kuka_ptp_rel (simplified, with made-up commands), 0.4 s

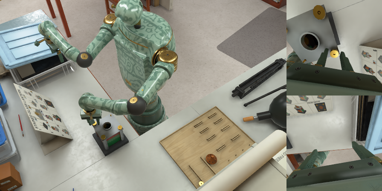R joints 81 -23 63 109 32 152 35, 408 -398 1122, 0 0 -100, 0 -100 0, 110. L joints 90 22 -103 88 -120 90 92, 484 89 960, 0 0 -100, 79 -62 0, 38. Torso joints 393. Base. Camera 755 878 2142, -41 -49 -77, -75 66 -2

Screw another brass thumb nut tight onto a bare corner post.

L: PTP_REL {A1 -4.25, A2 0.74, A3 6.02, A4 0.06, A5 -6.30, A6 5.56, A7 44.44}
